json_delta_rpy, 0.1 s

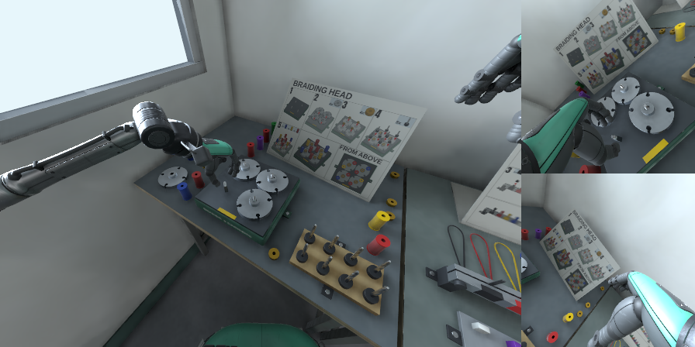R 397 -319 358, 0 -1 -100, 97 -25 0, 96, tips 15 -12 123, 21 106 124, 4 106 125, -13 107 122, -28 104 102. L 484 107 127, -1 0 -100, -77 64 1, 37, tips 15 -21 124, 24 -73 125, 6 -73 125, -10 -40 66, -21 -39 59. Base. Head 1 36. Camera 155 2 470, 71 1 -71, 2 -100 0

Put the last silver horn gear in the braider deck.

{"left": {"position": {"x": 9.6, "y": 20.5, "z": -0.9}, "rotation": {"roll": -0.1, "pitch": 0.1, "yaw": 0.6}, "grip": 0.40}}
